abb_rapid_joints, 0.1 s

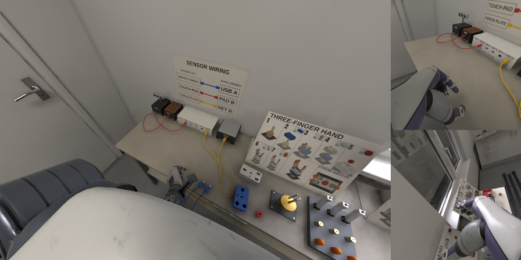R joints 11 147 17 141 -97 76 6, 430 -340 553, 86 -6 -50, -12 -99 -9, 96, tips 15 -12 123, 21 106 124, 4 106 125, -13 107 122, -28 104 102. L joints -34 17 -36 137 -55 -78 121, 314 167 91, 59 -23 -77, -36 -93 0, 15, tips 14 -25 124, 15 -68 125, 6 -43 74, -10 -40 66, -21 -39 60. Torso joints 759. Base. Head 25 50. Camera 119 33 686, 58 27 -77, 43 -90 0
T_ROB_R: MoveAbsJ [11.4,146.7,17.1,141.0,-96.7,75.5,6.0], vmax, fine, tool0;
T_ROB_R: g_MoveTo 96.0;
T_ROB_R: Set_thumb [14.9,-12.0,123.1];
T_ROB_R: Set_index [21.1,105.7,124.2];
T_ROB_R: Set_middle [3.9,106.3,125.3];
T_ROB_R: Set_ring [-12.6,106.7,121.6];
T_ROB_R: Set_little [-28.1,104.4,102.2];
T_ROB_L: MoveAbsJ [-34.5,16.8,-35.8,136.6,-55.5,-77.6,121.2], vmax, fine, tool0;
T_ROB_L: g_MoveTo 15.4;
T_ROB_L: Set_thumb [14.5,-25.4,124.1];
T_ROB_L: Set_index [15.2,-68.5,125.3];
T_ROB_L: Set_middle [6.5,-43.1,74.3];
T_ROB_L: Set_ring [-9.6,-40.4,65.8];
T_ROB_L: Set_little [-21.1,-38.6,59.9];
Set_torso [759.4];
Set_base [0.0,0.0,0.0];
Set_head [25.2,50.5];

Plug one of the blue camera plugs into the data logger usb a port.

T_ROB_L: MoveAbsJ [-36.9,15.3,-42.3,132.4,-63.3,-75.0,125.6], vmax, fine, tool0;
T_ROB_L: g_MoveTo 15.3;
T_ROB_L: Set_thumb [14.6,-25.4,124.2];
T_ROB_L: Set_index [15.4,-68.3,125.8];
T_ROB_L: Set_middle [6.4,-43.4,74.2];
T_ROB_L: Set_ring [-9.7,-41.2,65.1];
T_ROB_L: Set_little [-21.3,-39.1,59.5];
